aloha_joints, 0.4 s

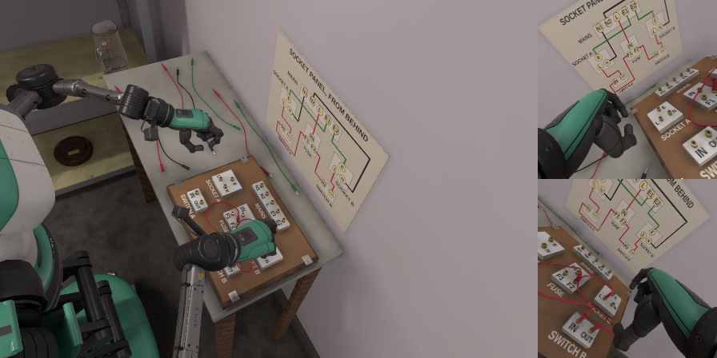R joints 134 67 -111 131 58 -63 64, 529 -174 128, 23 -1 -97, 96 16 22, 50, tips 17 -2 111, 15 82 113, 6 43 74, -10 40 66, -22 39 60. L joints 70 61 -48 128 49 -67 55, 549 135 116, 24 -23 -94, -95 15 -28, 5, tips 18 -32 106, 18 -62 108, 6 -43 74, -10 -40 66, -21 -39 60. Torso joints 152. Base. Camera 313 -462 900, 35 46 -82, 87 -48 10
[1.229, 1.057, -0.836, 2.232, 0.854, -1.172, 0.963, 0.06, 0.018, -0.032, 0.106, 0.018, -0.062, 0.108, 0.006, -0.043, 0.074, -0.010, -0.040, 0.066, -0.021, -0.039, 0.060, 2.345, 1.171, -1.935, 2.291, 1.014, -1.093, 1.121, 0.52, 0.017, -0.002, 0.111, 0.015, 0.082, 0.113, 0.006, 0.043, 0.074, -0.010, 0.040, 0.066, -0.022, 0.039, 0.060, 0.152, 0.000, 0.000, 0.000]

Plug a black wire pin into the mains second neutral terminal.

[1.200, 1.044, -0.879, 2.316, 0.728, -1.452, 1.244, 0.06, 0.018, -0.032, 0.106, 0.018, -0.062, 0.108, 0.006, -0.043, 0.074, -0.010, -0.040, 0.066, -0.021, -0.039, 0.060, 2.355, 1.285, -1.948, 2.004, 1.420, -0.787, 0.416, 0.38, 0.015, 0.011, 0.113, 0.015, 0.082, 0.114, 0.006, 0.043, 0.074, -0.010, 0.041, 0.066, -0.022, 0.039, 0.060, 0.152, 0.000, 0.000, 0.000]
